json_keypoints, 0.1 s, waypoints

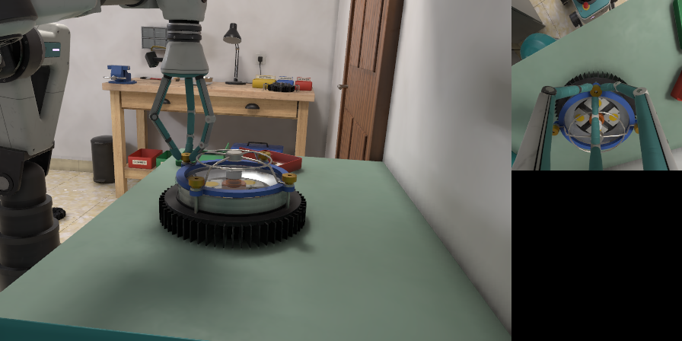R 440 -159 99, 1 0 -100, 84 54 1, 18, tips 0 -16 199, 12 7 199, -16 5 199. Base. Camera 612 -910 294, -5 96 -28, 100 7 4
{"arm": {"points": [438.2, -159.2, 219.1, 423.9, -169.2, 98.8, 456.1, -148.6, 99.3], "thumb": [0.0, -15.6, 198.7], "index": [12.3, 7.5, 198.9], "middle": [-15.7, 5.2, 199.3]}, "base": [0.0, 0.0, 0.000]}

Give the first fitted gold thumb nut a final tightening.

{"arm": {"points": [440.7, -159.7, 218.9, 429.8, -166.1, 98.9, 450.6, -152.0, 98.9], "thumb": [0.0, -16.6, 198.7], "index": [12.7, 7.7, 198.8], "middle": [-16.6, 5.5, 199.3]}, "base": [0.6, 0.0, 0.000]}
